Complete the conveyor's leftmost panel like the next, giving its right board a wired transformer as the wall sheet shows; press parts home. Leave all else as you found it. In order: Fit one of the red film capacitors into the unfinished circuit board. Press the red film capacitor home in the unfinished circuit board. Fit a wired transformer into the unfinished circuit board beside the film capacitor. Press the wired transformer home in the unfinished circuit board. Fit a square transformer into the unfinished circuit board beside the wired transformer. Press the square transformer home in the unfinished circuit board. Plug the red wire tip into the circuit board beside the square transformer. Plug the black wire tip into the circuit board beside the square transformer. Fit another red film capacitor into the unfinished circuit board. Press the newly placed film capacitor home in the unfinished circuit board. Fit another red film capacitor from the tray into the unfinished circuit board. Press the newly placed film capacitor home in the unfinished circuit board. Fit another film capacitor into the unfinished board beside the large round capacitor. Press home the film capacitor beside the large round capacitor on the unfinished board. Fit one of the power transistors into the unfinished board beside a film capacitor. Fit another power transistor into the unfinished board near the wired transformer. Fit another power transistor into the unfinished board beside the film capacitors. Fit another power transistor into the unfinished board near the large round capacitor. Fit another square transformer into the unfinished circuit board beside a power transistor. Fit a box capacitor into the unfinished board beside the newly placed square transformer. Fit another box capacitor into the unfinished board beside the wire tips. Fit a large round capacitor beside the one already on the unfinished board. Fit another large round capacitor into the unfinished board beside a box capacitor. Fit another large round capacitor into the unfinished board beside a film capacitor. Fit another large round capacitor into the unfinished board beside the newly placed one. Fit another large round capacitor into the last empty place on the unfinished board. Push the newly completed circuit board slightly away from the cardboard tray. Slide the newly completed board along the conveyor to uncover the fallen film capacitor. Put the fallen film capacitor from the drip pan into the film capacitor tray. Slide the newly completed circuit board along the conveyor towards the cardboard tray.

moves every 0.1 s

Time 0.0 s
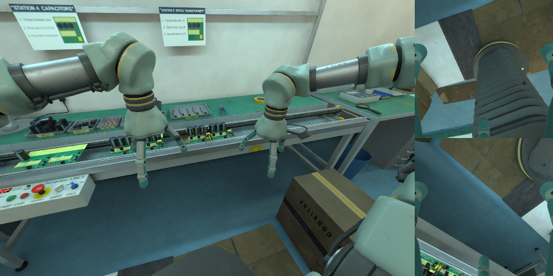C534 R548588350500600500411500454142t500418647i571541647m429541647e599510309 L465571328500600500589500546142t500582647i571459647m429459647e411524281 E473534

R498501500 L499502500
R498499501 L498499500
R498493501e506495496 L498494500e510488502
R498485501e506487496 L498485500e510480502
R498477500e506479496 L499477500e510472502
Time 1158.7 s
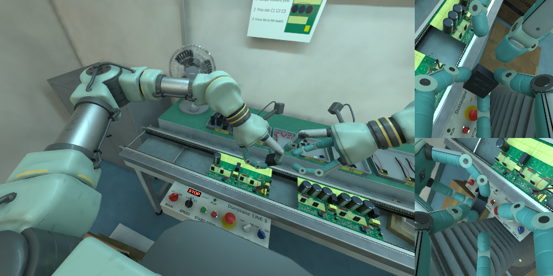C543 R561577316435571526566570473041t500472646i525514647m475514646e647538239 L548585319565571474539439431033t500523646i522487646m478487646e448543336 E522542

R494510499505505497500 L501501497
R487517500510509494500
R485518500509507496500
R489513502
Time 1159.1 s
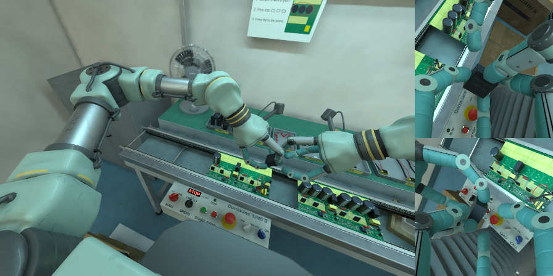C543 R556582317441571538567569474041t500472646i525514647m475514646e647536239 L548585318565571474539439431033t500523646i522487646m478487646e449543336 E522542

R494511504
R497509505500500500500
R500506503 L502501499
hold
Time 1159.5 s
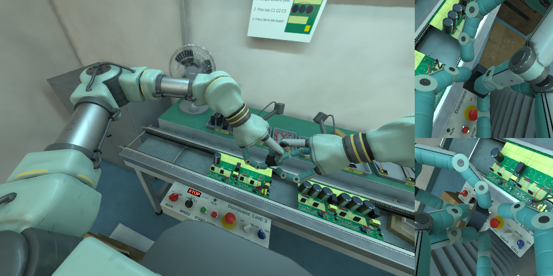C543 R554585318441571538567570474041t500472646i525514647m475514646e646537242 L548585318565571474539439431033t500523646i522487646m478487646e449543336 E522542

hold
Rt500504500i496498500m503498500
R503500500t500505500
Ri496498500
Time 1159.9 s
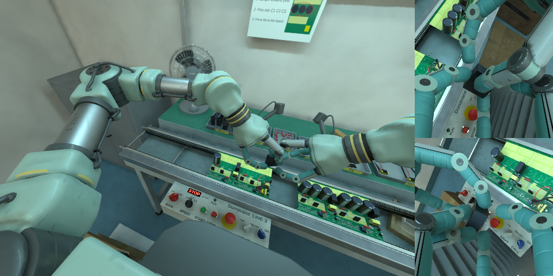C543 R554585318441571538567569474035t500475647i522513647m477513646e646537242 L548585318565571474539439431033t500523646i522487646m478487646e448542336 E522542

Rt500500501i496497500m503498500
Rt500499500i496497500m503498501
Ri496497500m503498501
Ri495498500m504498500
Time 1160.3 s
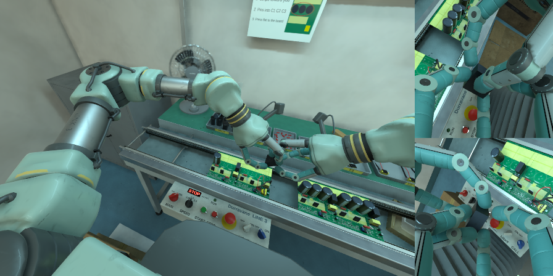C543 R554585318441571538567569474030t500474647i518510647m480511647e646537242 L548585318565571474539439431033t500523646i522487646m478487646e448542336 E522542

Ri495498500m505497500
Ri495498500m505497500
Ri495497500m505497500
Ri495497500m505497500
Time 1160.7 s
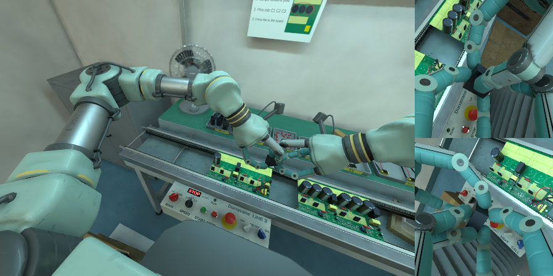C543 R554585318441571538567569474022t500474647i512507647m486508647e646537242 L548585318565571474539439431033t500523646i522487646m478487646e448542336 E522542

Ri495497500m505497500
Ri499499500m505497500
Rm505497499
Ri501500499m506497499
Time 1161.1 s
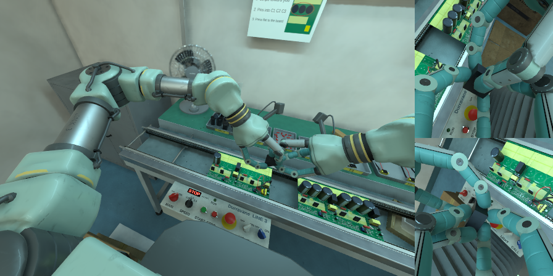C543 R554585318441571538567569474018t500474647i511507647m490506647e646537242 L548585318565571474539439431033t500523646i522487646m478487646e448542336 E522542

Rm504498499
Rt500509497i489493494m510493494
Rt500517493i479488487m519488486
Rt500522489i473484480m525484479
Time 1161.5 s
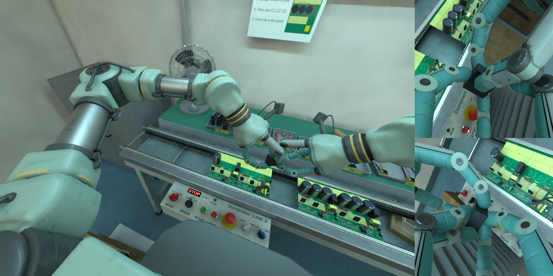C543 R554585318441571538567569474010t500476646i506505645m494505646e646537242 L548585318565571474539439431033t500523646i522487646m478487646e448542336 E522542

Ri478486483m523485481
Rt500521490m523485481
Ri480486484
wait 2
Lt500498499i491502497m510503496
Lt500499500i499500500m501500500
Lt500502500i501499500m499499500
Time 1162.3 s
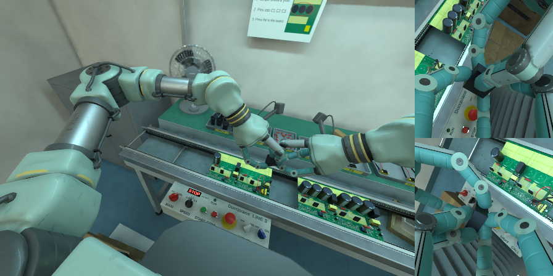C543 R554585318441571538567569474009t500477646i505505645m495505646e646537242 L548585318565571474539439431034t500523646i523487646m478487646e448542336 E522542

Lt500503500i502498500m498499500
Ri480485484m522484481 Lt500503500i502498500m498498500
hold
Lm499499500
Lt500503500m499500500
L501500499m499500500
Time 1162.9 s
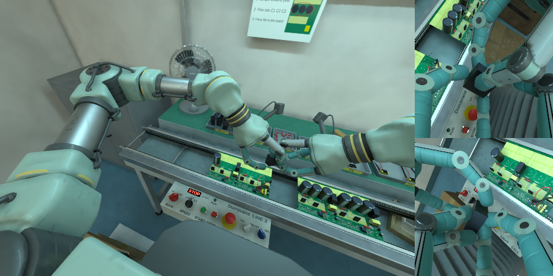C543 R554585318441571538567569474009t500476646i505505645m495505645e646537242 L548585318565571474539439431042t500528646i526485646m475485646e448542336 E522542

L499498500t500503500
L496494501t500504500i503499500m497499500
L493491502
L490489502
